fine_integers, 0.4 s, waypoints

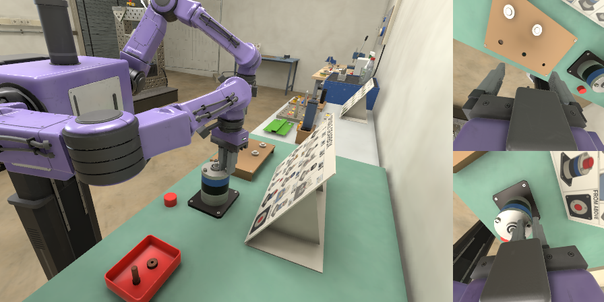R 487 16 134, 0 0 -100, 86 -51 0, 19. L 491 310 197, 0 0 -100, 0 -100 0, 94. Base. Camera 562 -557 488, -12 88 -46, 98 17 7
48669,1586,13411,27252,15619,-13,1899,49108,30964,19732,-31395,11,41,9400,0,0,0

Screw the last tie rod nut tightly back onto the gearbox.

48688,1586,13429,27236,15651,4,1697,49116,30961,19744,-31394,10,38,9400,13,4,2
